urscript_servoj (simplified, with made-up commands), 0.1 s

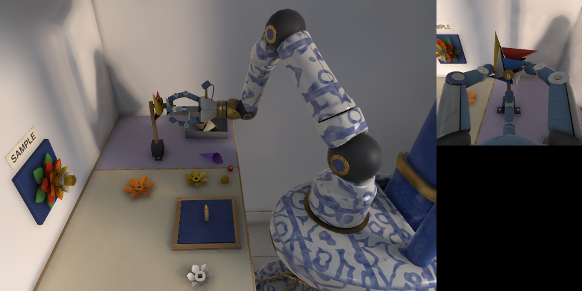R joints 62 45 -4 115 118 83 -41, 482 -389 186, 100 -6 1, -5 -87 -50, 61, tips 0 -39 147, 34 19 147, -33 19 146. Torso joints 480. Base. Camera 413 467 660, -8 -80 -59, -100 10 0
servoj([1.0874, 0.7845, -0.0642, 2.0003, 2.0607, 1.4522, -0.7164])
rq_move(146)
set_thumb([0.000, -0.039, 0.147])
set_index([0.034, 0.019, 0.147])
set_middle([-0.033, 0.019, 0.146])
set_torso([0.480])
set_base([0.000, 0.000, 0.0000])

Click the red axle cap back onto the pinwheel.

set_middle([-0.033, 0.019, 0.147])
